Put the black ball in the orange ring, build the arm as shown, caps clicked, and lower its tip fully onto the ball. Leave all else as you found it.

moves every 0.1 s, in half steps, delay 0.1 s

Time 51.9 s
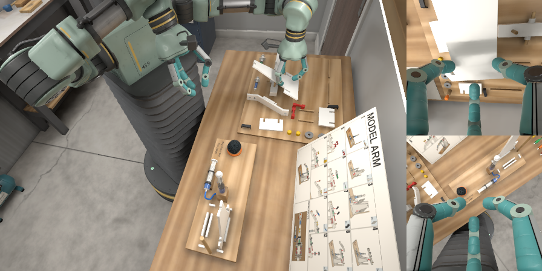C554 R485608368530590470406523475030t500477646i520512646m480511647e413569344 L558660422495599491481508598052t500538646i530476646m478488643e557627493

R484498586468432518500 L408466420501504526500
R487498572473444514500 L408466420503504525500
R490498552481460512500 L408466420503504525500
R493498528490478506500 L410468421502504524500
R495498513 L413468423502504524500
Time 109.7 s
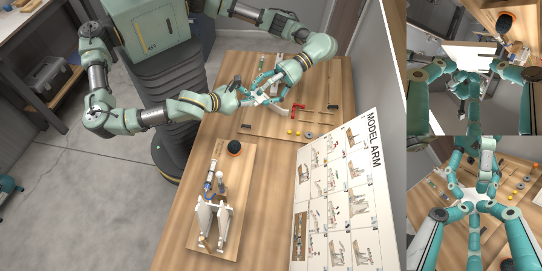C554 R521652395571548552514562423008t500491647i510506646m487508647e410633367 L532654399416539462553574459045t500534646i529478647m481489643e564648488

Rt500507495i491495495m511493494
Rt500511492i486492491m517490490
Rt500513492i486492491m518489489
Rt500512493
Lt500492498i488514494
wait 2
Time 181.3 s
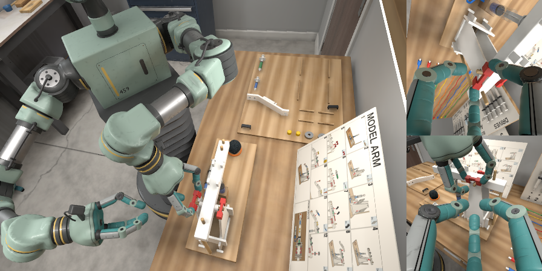C554 R449640297594522525512549413020t500482646i515509647m484509647e334643316 L476644307534593484569487571043t500533646i518490643m471483646e499595372

L507498500
hold
L504498498
L503496499499500502500
L502496501500500504500
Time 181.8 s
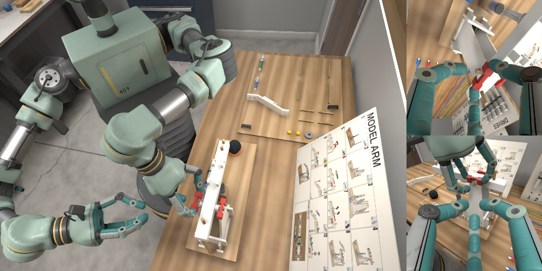C554 R449640297594522525512549413020t500482646i515509647m484509647e334643316 L477644306534593484569487571043t500533646i518490643m471483646e499595372

L503496502503500511500
L505496503504500516500
L505494503507502520500m509512496
L505494503508502521500
L505496503508504521500
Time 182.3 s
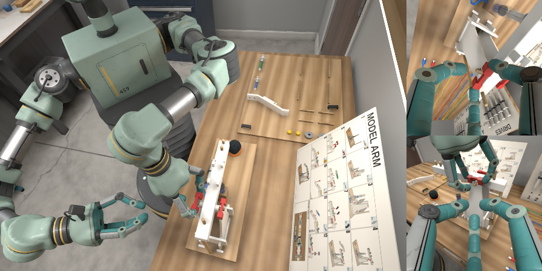C554 R449640297594522525512549413020t500482646i515509647m484509647e334643316 L477644306524596487570492571043t500533646i518490643m471483646e501596372

L505496503508506521500
L505496503509504520500
L503496502509502517500
L503496502508496514500
L502498501507492509500
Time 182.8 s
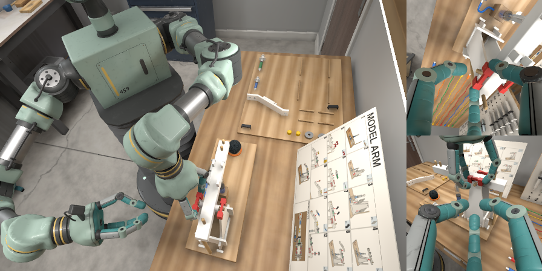C554 R449640297594522525512549413020t500482646i515509647m484509647e334643316 L478644306510599493573498569043t500533646i518490643m471483646e502598373

L502498501505492503500
L499500502504496500500
L500498504503504499500
L499500506503508499500
L500498507500506500500
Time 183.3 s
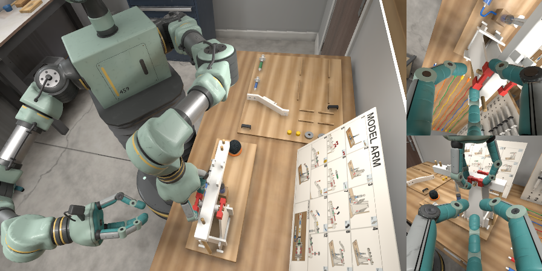C554 R449640297594522525512549413020t500482646i515509647m484509647e334643316 L478644305508600497571497570043t500533646i518490643m471483646e500598372

L501498505500500500500
hold
hold
L500498504
hold
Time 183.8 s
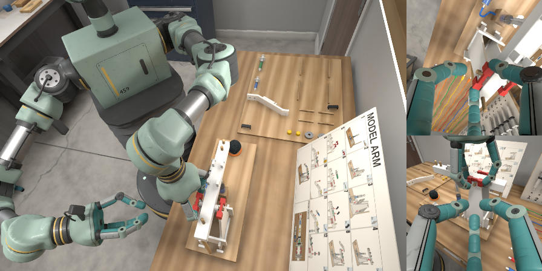C554 R449640297594522525512549413020t500482646i515509647m484509647e334643316 L478644305508600498572496570043t500533646i518490643m471483646e500598372

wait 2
Lt500494499m508508497
Lt500498500m502503499
L502498504t500501500i501500500m499500500
Lt500502499i502499500m498499500
Lt500503499i503498500m497499500
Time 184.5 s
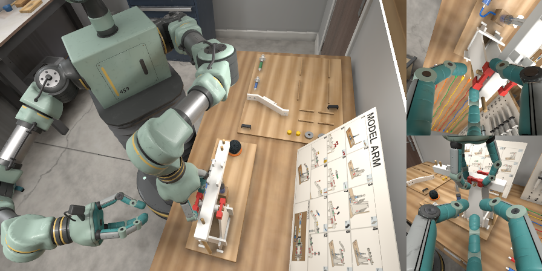C554 R449640297594522525512549413020t500482646i515509647m484509647e334643316 L478644305508600497572496570045t500535647i519490643m470482646e500598372

hold
Lt500501500
Lt500499500i507496502m501500500
Li508495502m501500500
Li508495502
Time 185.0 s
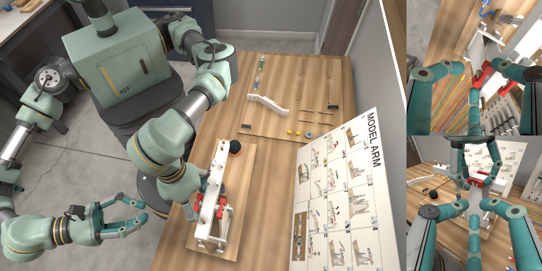C554 R449640297594522525512549413020t500482646i515509647m484509647e334643316 L478644305508600498572496570051t500537646i524487644m468482646e500598372

Lt500500501i506496502
hold
hold
hold
L500488504
L500480504
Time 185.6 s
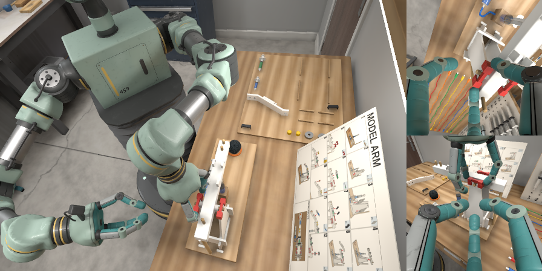C554 R449640297594522525512549413020t500482646i515509647m484509647e334643316 L478644305508600498572496570057t500536647i531482647m468482646e500598372

L500472504
L501472503t500495500i496502500m503502500
L505480503501500505500t500487500i490506500m510506500
L508488502502498508500t500487500i490506500m510506500
R502498504 L512494503504498512500t500492500i490506500m510506500
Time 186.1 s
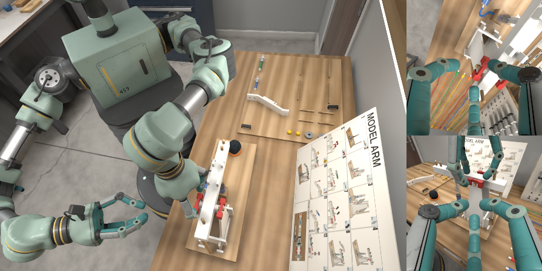C554 R449640297594522525512549413020t500482646i515509647m484509647e334643316 L478640305505600498571497570039t500526647i524486647m475486647e499595372

L512496503504498512500t500495500i495503500m504502500
Li496502500m504502500
Lt500494498i495503498m505503498
R500496504 Lt500499500i499501500m502501500
L500498504499500502500m501501500
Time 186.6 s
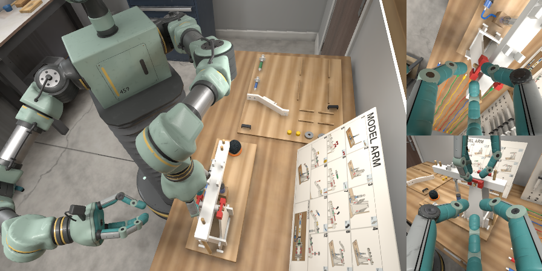C554 R449640297594522525512549413020t500482646i515509647m484509647e334643316 L480639305500600500571500570024t500519646i517490646m482490646e499595372

Li501499501
Lt500501500
hold
hold
L500504504
L500508504501500498500
